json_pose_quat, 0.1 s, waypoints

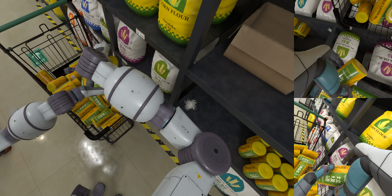R 698 147 1093, 21 3 -98, 86 47 20, 78, tips 21 9 153, 30 107 155, 6 107 155. L 684 158 1056, 97 13 21, -23 76 61, 52, tips 21 -21 153, 30 -93 154, 6 -94 154. Base. Camera 348 -226 1675, 42 19 -89, 44 -90 2
{"right": {"position": [0.698, 0.147, 1.093], "rotation": [0.083, 0.512, 0.852, 0.069], "gripper": 0.078, "thumb": [0.021, 0.009, 0.153], "index": [0.030, 0.107, 0.155], "middle": [0.006, 0.107, 0.155]}, "left": {"position": [0.684, 0.158, 1.056], "rotation": [0.718, 0.167, 0.604, 0.304], "gripper": 0.052, "thumb": [0.021, -0.021, 0.153], "index": [0.030, -0.093, 0.154], "middle": [0.006, -0.094, 0.154]}, "base": [0.000, 0.000, 0.000]}

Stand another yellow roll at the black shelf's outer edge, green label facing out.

{"right": {"position": [0.700, 0.148, 1.080], "middle": [0.006, 0.108, 0.155]}, "left": {"position": [0.683, 0.158, 1.056], "rotation": [0.716, 0.166, 0.605, 0.306], "gripper": 0.038, "thumb": [0.022, -0.044, 0.149], "index": [0.029, -0.078, 0.151], "middle": [0.006, -0.085, 0.152]}}
